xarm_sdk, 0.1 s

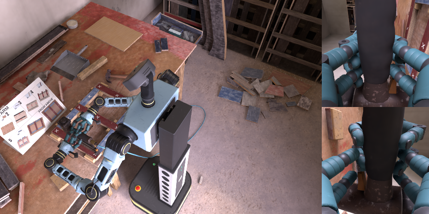R 427 223 1024, 0 98 -19, 0 19 98, 46, tips 18 -27 130, 19 35 131, -19 34 131, -19 -35 131. L 409 229 1031, 4 -100 2, -1 -2 -100, 33, tips 19 25 130, 19 -24 130, -19 -22 130, -19 24 130. Base. Camera -424 648 2382, 31 -50 -81, -85 -52 -1
right.set_servo_cartesian([426.7, 222.9, 1024.3, 101.1, 0.0, 180.0])
right.set_gripper_position(351)
right.move_thumb(18.0, -27.5, 129.6)
right.move_index(18.6, 34.8, 131.0)
right.move_middle(-18.6, 33.6, 130.5)
right.move_ring(-18.6, -34.6, 130.8)
left.set_servo_cartesian([408.5, 229.0, 1031.2, -88.8, -0.8, -177.8])
left.set_gripper_position(249)
left.move_thumb(18.6, 24.9, 130.3)
left.move_index(18.6, -24.0, 130.2)
left.move_middle(-18.6, -21.9, 130.0)
left.move_ring(-18.6, 24.3, 130.2)
base.move(0.0, 0.0, 0.0)

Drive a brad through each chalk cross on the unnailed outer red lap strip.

right.set_servo_cartesian([457.7, 222.0, 1034.6, 101.0, 0.2, 180.0])
right.set_gripper_position(447)
right.move_thumb(19.0, -36.5, 130.6)
right.move_index(18.6, 37.8, 131.0)
right.move_middle(-18.6, 37.6, 130.5)
right.move_ring(-18.6, -39.9, 130.8)
left.set_servo_cartesian([439.5, 228.0, 1045.4, -88.7, -0.2, -177.9])
left.set_gripper_position(134)
left.move_thumb(18.5, -8.1, 115.1)
left.move_index(18.6, 21.5, 101.4)
left.move_middle(-18.6, 24.3, 95.5)
left.move_ring(-18.6, -23.8, 98.1)
base.move(-0.1, 0.0, 0.0)
